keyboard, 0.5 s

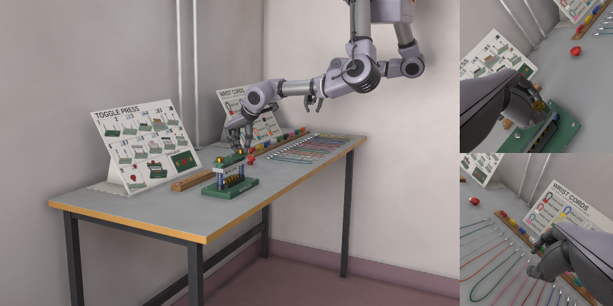R 378 314 2209, -3 99 -13, -97 0 25, 13, tips 15 27 125, 22 67 126, 5 43 74, -11 40 66, -27 38 59. L 38 369 1638, 0 100 -1, 64 -1 -77, 18, tips 18 -29 124, 22 -63 125, 5 -62 125, -12 -43 55, -28 -40 51. Base. Camera 496, 0 23 97, 100 0 0

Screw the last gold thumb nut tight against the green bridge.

R> x1 L> r1 e32 x15 thumb -3 5 2 index 0 -2 1 middle 0 -3 1
